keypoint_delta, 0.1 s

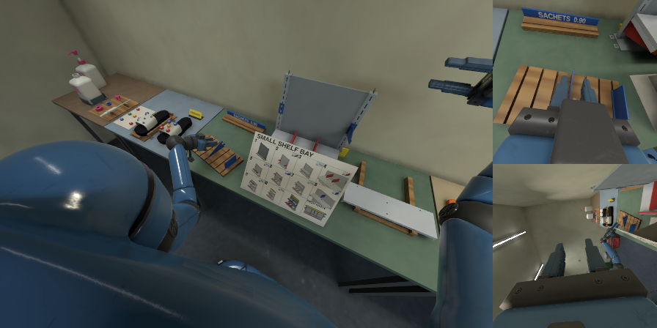R 478 178 418, -82 7 57, 10 99 2, 40. L -185 637 657, 57 54 61, 73 0 -68, 28. Base. Camera 746, 0 79 62, 100 0 0

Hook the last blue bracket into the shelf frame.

R500500500 L496502500500500500500500500 B500500500
